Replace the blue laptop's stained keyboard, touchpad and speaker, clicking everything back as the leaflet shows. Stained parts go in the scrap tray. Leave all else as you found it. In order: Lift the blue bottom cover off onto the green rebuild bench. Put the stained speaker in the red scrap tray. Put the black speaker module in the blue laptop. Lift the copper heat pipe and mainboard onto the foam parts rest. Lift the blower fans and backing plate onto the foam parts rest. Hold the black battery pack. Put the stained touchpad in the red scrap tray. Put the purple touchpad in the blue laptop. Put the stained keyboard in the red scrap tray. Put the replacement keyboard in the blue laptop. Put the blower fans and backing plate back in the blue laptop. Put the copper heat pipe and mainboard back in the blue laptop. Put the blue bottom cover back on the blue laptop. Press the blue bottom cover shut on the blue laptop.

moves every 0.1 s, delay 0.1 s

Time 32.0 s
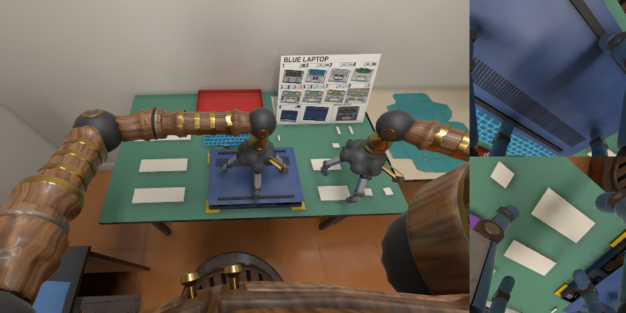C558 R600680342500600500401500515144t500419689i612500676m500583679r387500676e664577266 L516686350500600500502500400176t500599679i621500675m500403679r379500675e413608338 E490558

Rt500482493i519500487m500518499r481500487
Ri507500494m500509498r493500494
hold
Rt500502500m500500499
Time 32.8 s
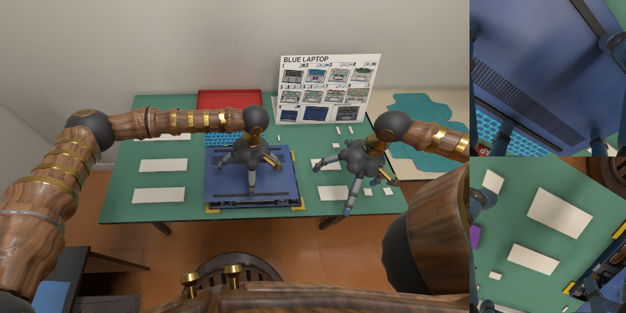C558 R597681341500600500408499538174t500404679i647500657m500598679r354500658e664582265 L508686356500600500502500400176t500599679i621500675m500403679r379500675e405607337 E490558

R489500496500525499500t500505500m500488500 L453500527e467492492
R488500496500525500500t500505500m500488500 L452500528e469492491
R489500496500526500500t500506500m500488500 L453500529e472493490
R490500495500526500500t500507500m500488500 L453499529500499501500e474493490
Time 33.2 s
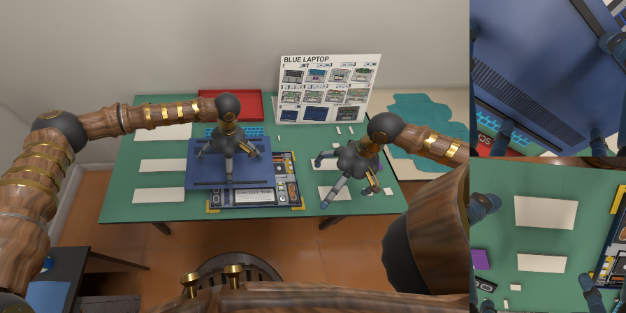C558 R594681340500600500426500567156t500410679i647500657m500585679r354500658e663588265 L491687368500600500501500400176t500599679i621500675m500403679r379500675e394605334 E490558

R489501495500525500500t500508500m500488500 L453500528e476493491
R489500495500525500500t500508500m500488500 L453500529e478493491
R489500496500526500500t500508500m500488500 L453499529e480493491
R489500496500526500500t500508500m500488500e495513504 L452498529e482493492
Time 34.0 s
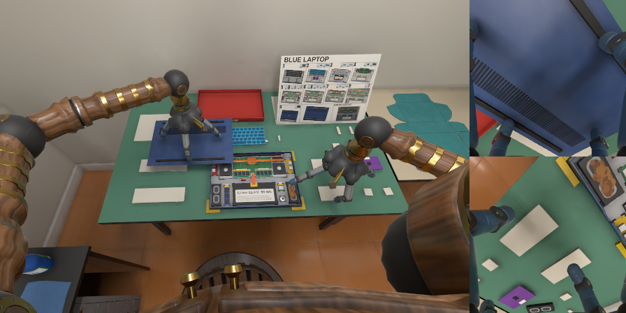C558 R585682337500600500495500600107t500430679i646500657m500556679r354500658e660601265 L450688394500600499502499400176t500599679i621500675m500403679r379500675e375599325 E490558

R499499498t500512500m500496500 L453499528
Rt500512500 L453499528
Rt500502499m500496499 L453499528
Rt500509498i497500502m500484496r503500503 L453499529501500501500e503495504
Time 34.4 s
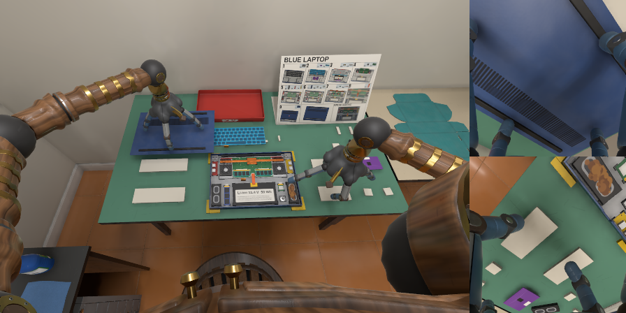C558 R585682337500600500498500600086t500445679i646500657m500551679r354500658e659602265 L430688408500600499502499400176t500599679i621500675m500403679r379500675e372597324 E490558

Rt500504500i499500500m499500500r500500499 L453500528e505494506
Rm500504501r499500499 L453500528e509497509
Rt500500501 L456501527e512499509
L461504524e516500512
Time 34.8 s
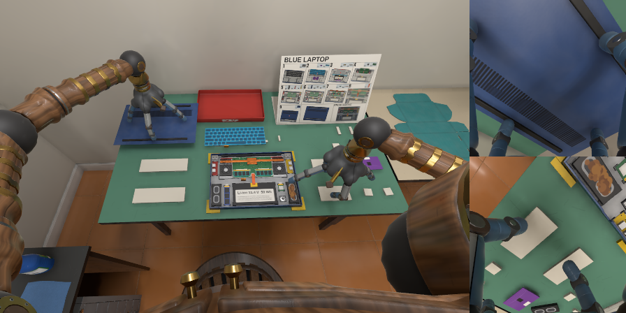C558 R585682337500600500497500600080t500449679i645500658m500549678r354500657e659602264 L407689422500600499502499400176t500599679i621500675m500403679r379500675e374595326 E490558

Ri501500500 L473511515e516504511
L488519506
L498519500501500501500
L500513498
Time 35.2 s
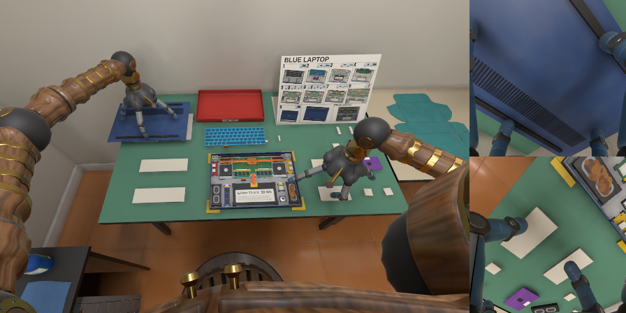C558 R585682337500600500497500600081t500450679i647500657m500550679r354500657e659602264 L400696427500600499502499400176t500599679i621500675m500403679r379500675e380598328 E490558

L501506499
hold
hold
R489501499499500500500 Li499500500r501500500
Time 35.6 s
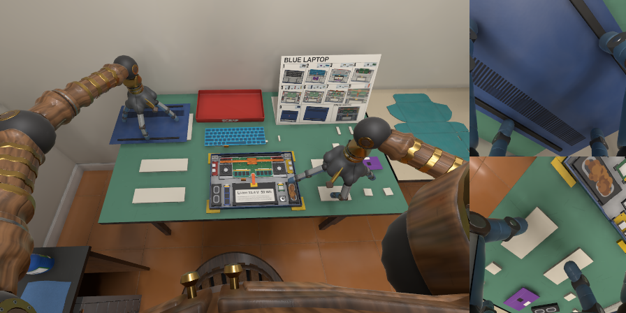C558 R585682337500600500497500600081t500450679i646500657m500550679r354500657e659602265 L400698427499600500502500400176t500599679i621500675m500403679r379500675e380599329 E490558

R478503500498500500500 Lt500470502i503500498m500544501r497500498
R466505500497500500500 Lt500486502i514500491m500520503r486500491
R458505500497500499500 Lt500501501i516500490m500498501r484500490
R454506500496500499500 Lt500505499i516500489m500493499r484500489
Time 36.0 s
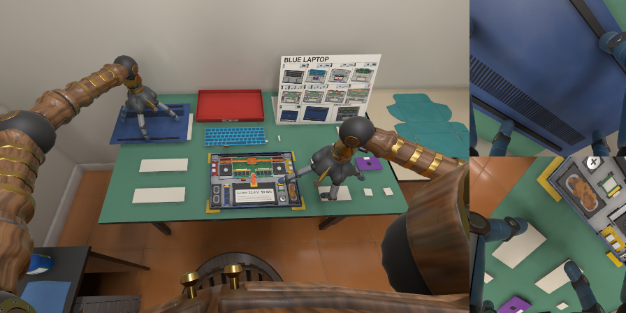C558 R574684337500600496498504600081t500450679i646500657m500550679r354500657e657607273 L400698427499600500502500400176t500599679i629500670m500403680r371500670e380599329 E490558

R456506500496500500500 Lt500505499i514500489m501492499r486500489
R463505499497500500500 Lt500505499m501491498
R473503499498500500500 Lm501491498
R485501499 L500499498m501492498
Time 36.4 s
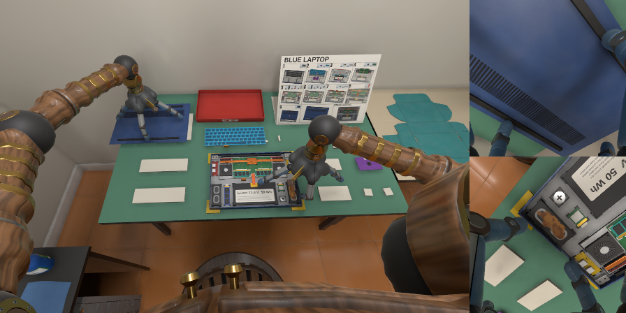C558 R556686337501600491498509600081t500450679i646500657m500550679r354500657e646617293 L400698427499600500502500400188t500603679i645500658m500395679r355500658e380599328 E490558

L500496498
L500487498m500502500
L500478498t500499500m499504501
L499473498
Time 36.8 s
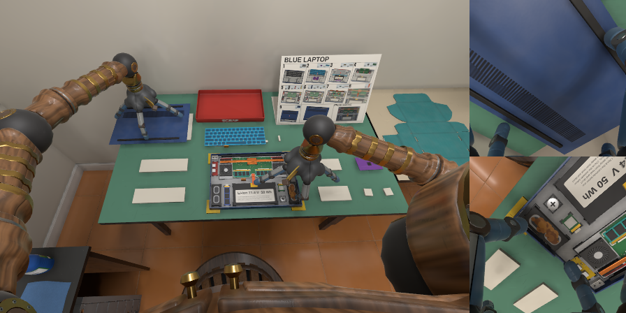C558 R555686337500600491498509600081t500450679i646500657m500550679r354500657e646618293 L401693427499600500502500400191t500606679i646500658m500394678r354500658e378596328 E490558

L499473499e496486502
Re499498505 L500483499t500499500e500490504
hold
hold
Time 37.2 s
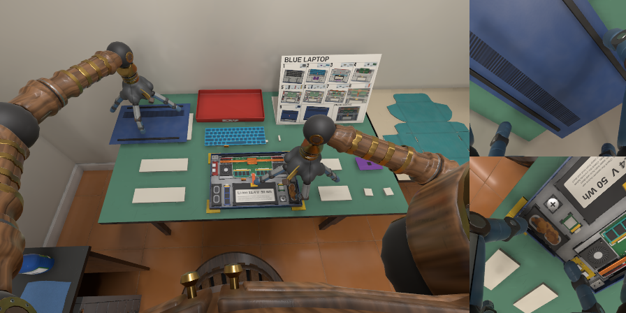C558 R555686338500600491498509600081t500450679i646500657m500550679r354500657e646617294 L401685427499600500502500400188t500604679i646500658m500396679r354500658e376592328 E490558

hold
hold
hold
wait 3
R500512498 Lt500495500m500506500
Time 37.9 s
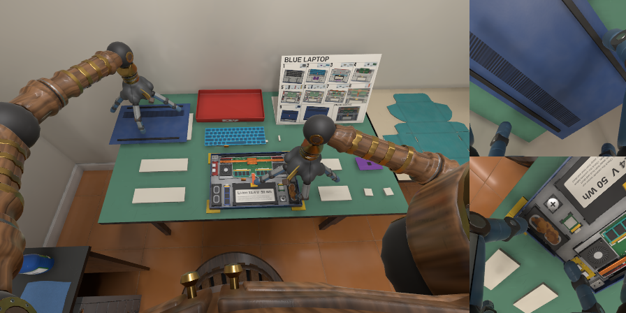C558 R555686337500600491498509600081t500450679i646500657m500550679r354500657e646617294 L401685427499600500502500400188t500604679i646500658m500396679r354500658e376592328 E490558

R500524497 Lt500489500m500511500
R500524497 Lt500489500m500512500
R500517497500500500500 Lt500492500m500512500
R499512497 Lt500495500m500512500
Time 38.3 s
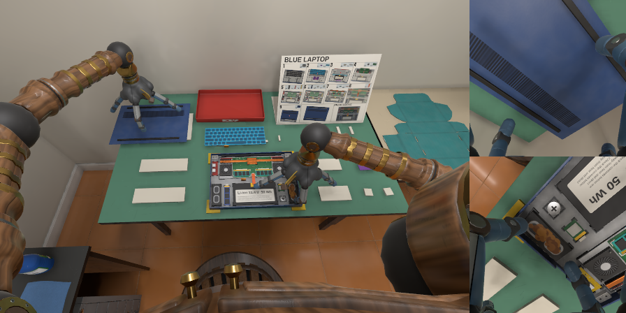C558 R555695337500600490498510599081t500450679i646500657m500550679r354500657e645620292 L401685427499600500502500400165t500592679i646500658m500408679r354500658e376592328 E490558

R499508498 Lt500496500m500512500
R500504499 Lt500494500m500512500
Lt500493500m500512500
Lt500491500m500512500
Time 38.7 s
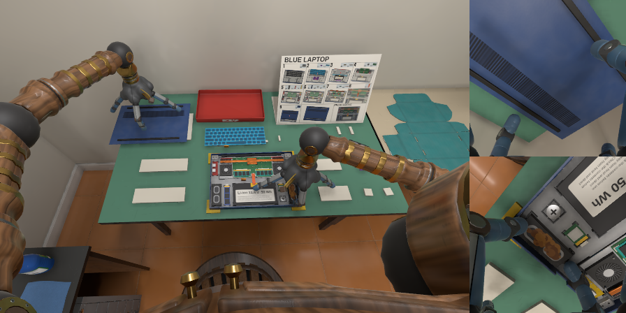C558 R555698337500600491498509600080t500450679i646500657m500549678r354500657e645621291 L401685427499600500502500400140t500584679i646500658m500424679r354500658e376592328 E490558

Lt500491500m500512500
Rm500502502 Lt500492500m500512500
Rt500502500m500501502 Lt500492500m500512500
Rt500505500m500497501 Lt500492500m500512500
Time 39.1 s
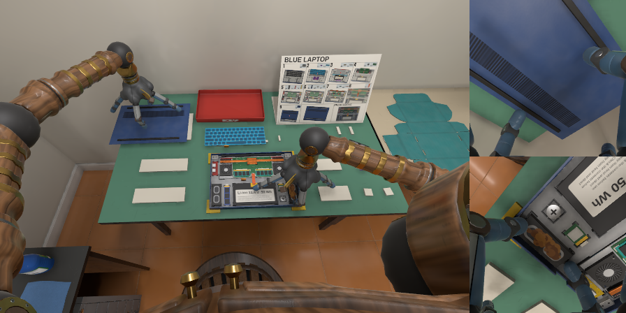C558 R555698337500600491498509600080t500450679i646500657m500549678r354500657e645621291 L401685427499600500502500400114t500573679i646500658m500439679r354500658e376592328 E490558

Rm500496501 Lt500489500m500512500
Rt500505500 Lt500488500m500512500
Rt500500499m500496501 Lt500488500m500512500
Rt500501499m500500501 Lt500488500m500512500
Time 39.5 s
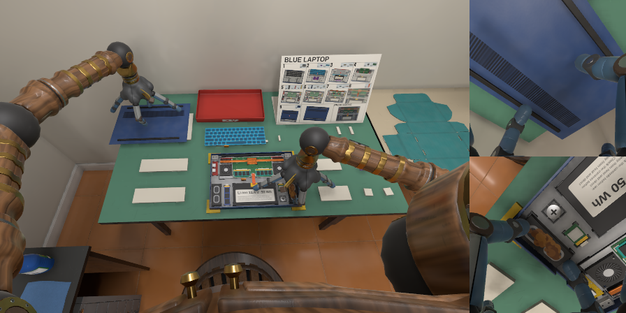C558 R555697337500600491498509600074t500453679i646500657m500546679r354500657e645621291 L401685427499600500502500400086t500559679i646500658m500454679r354500658e376592328 E490558

Rt500508497i498500501m500491497r503500502 Lt500488500m500505500
Rt500516495i495500504m500480493r507500506 Lt500488500m500506500
Rt500523492i493500506m500471488r508500506 Lt500488500
Ri492500506r508500506 Lt500498499m500505498
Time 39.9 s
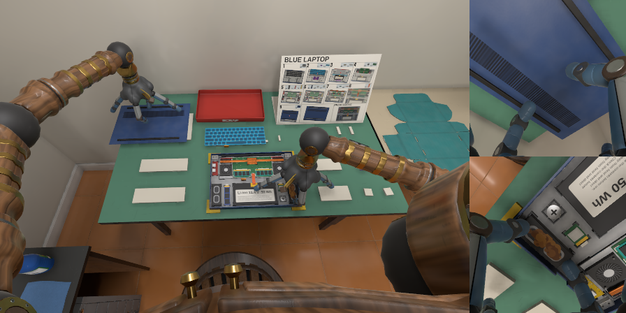C558 R555698337500600491498509600072t500453678i643500660m500545678r358500661e645621291 L401685427499600500502500400065t500545679i646500658m500461679r354500658e376592328 E490558

Ri492500506r508500506 Lt500491496i496500504m500516493r504500504
R500500499i492500506r508500505 Lt500496500i501500500m501500500r499500500
Ri492500505r508500505 Lt500494499i499500501m500506498r501500501
R500499499i492500505m500473489r508500505 Lt500487495i497500503m500516493r503500503
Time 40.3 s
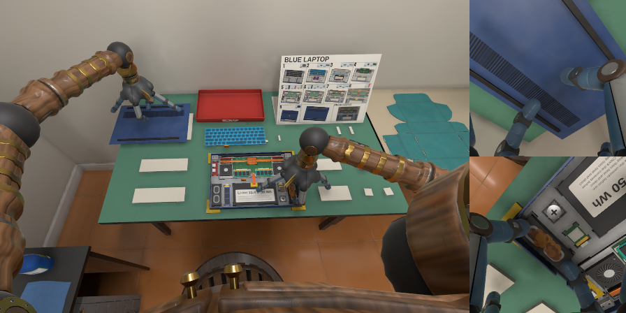C558 R555698337500600490498510600071t500453679i633500668m500544678r368500668e645621291 L401685427499600500502500400049t500537677i645500659m500469676r355500659e376592328 E490558

Ri492500505r508500505 Lt500500501i501500499m500494502r499500499
R500498499i492500505r508500505 Li503500497
R500497499i492500504r509500504
R500495499r508500504
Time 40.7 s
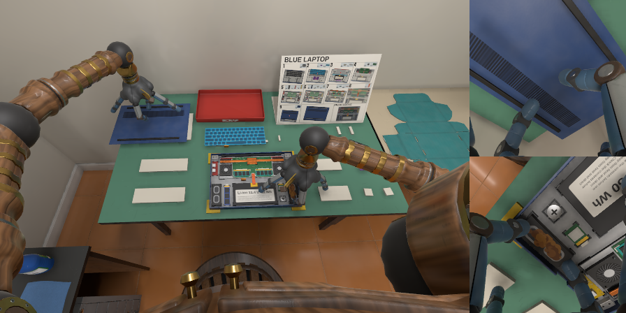C558 R555697336500600490498510599071t500453679i621500675m500544678r379500675e645621291 L401685427499600500502500400052t500536678i645500658m500464678r355500658e376592328 E490558

R500491499 Lr499500499
R500483499i496500501
R499474499
R499479499
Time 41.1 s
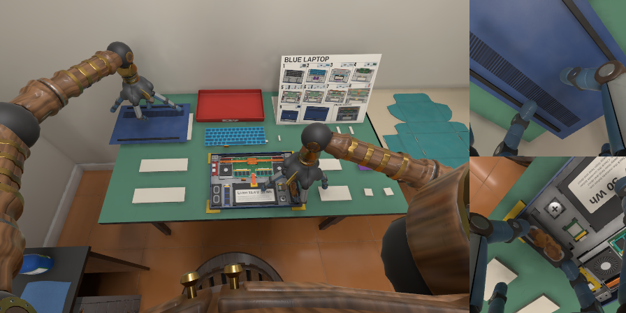C558 R555690336500600490498510600071t500453679i616500677m500544678r384500677e646619292 L401685427499600500502500400054t500537679i646500657m500463678r354500658e376592328 E490558

hold
R499499498
hold
hold
hold
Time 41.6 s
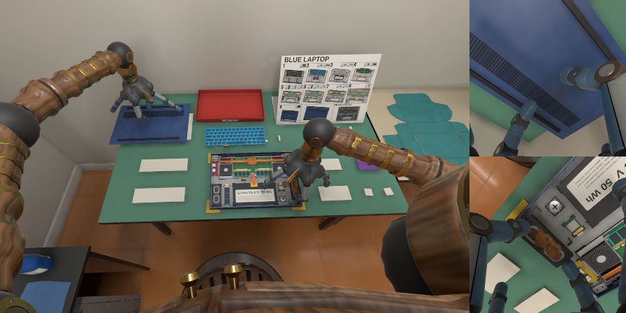C558 R555688336500600490498510600071t500453679i615500677m500544678r385500677e646618292 L401685427499600500502500400054t500537679i646500657m500463678r354500657e376592328 E490558

R492499508500493500500
R485498517500486500500
R482498521500483500500
R482498522500482500500
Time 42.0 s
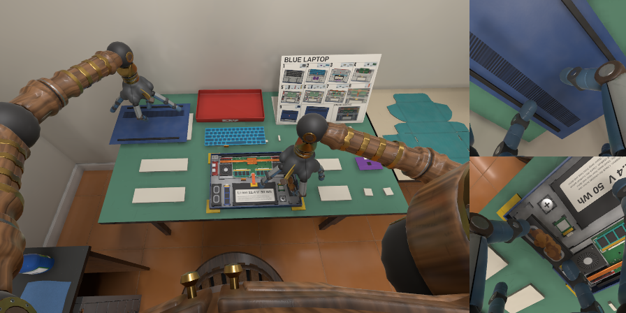C558 R550688343502599490481510598071t500453679i615500677m500544678r385500677e642617303 L401685427499600500502500400054t500537679i646500657m500463678r354500657e376592328 E490558

R482498521500482500500e484489537
R482498521501482500500
R482498520501482500500
R482498521500482501500
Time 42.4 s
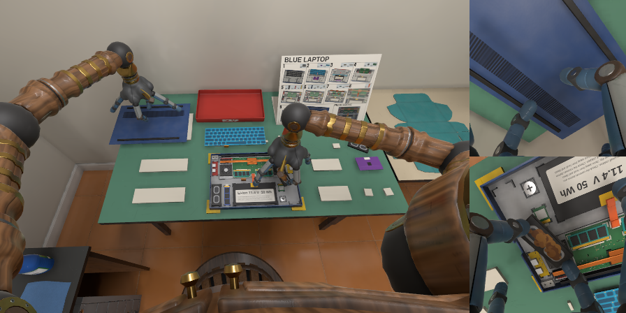C558 R543687352505599491455510588071t500453679i615500677m500544678r385500677e635612318 L401685427499600500502500400054t500537679i646500657m500463678r354500657e376592328 E490558

R482498521500482501500
R482498521501482500500
R482498521501482500500
R482498521501482500500
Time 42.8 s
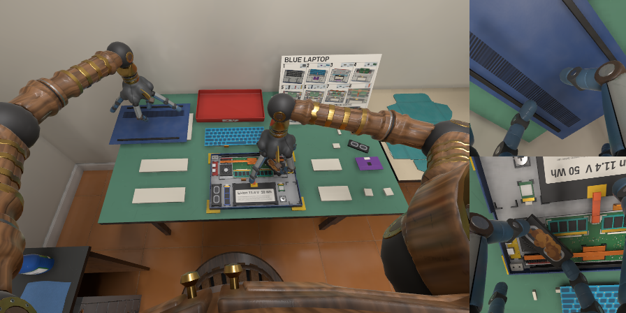C558 R535687362507599492432511572071t500453679i615500677m500544678r385500677e627608329 L401686427499600500502500400054t500537679i646500657m500463678r354500657e376592327 E490558

R482498520501482501500
R482498520501482501500e479488523
R483498521500482500500
R483498521500482500500
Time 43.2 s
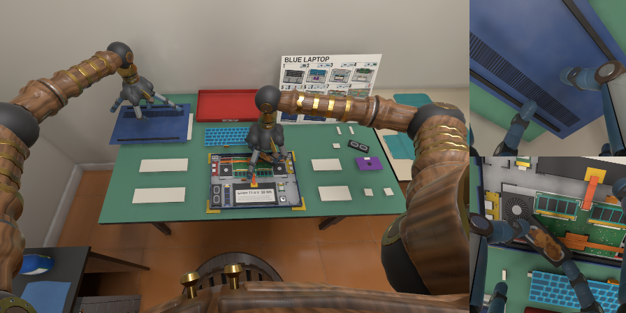C558 R528687371508599494416510554071t500453679i615500677m500544678r385500677e621605337 L401686427499600500502500400054t500537679i646500657m500463678r354500657e376592327 E490558

R484498521501482501500t500523491m499473490
R485498521501482501500
R486498521501482500500
R487498522501482500500
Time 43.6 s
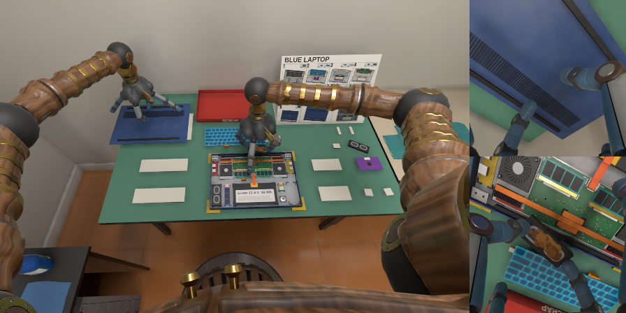C558 R522687380509600496405510528072t500454679i615500677m500545678r385500677e613601345 L401686427499600500502500400054t500537679i646500657m500463678r354500657e376592327 E490558

R489498523501482500500
R490498524501483500500e483489513
R490499528501488501500e480491513
R489499535e477494513
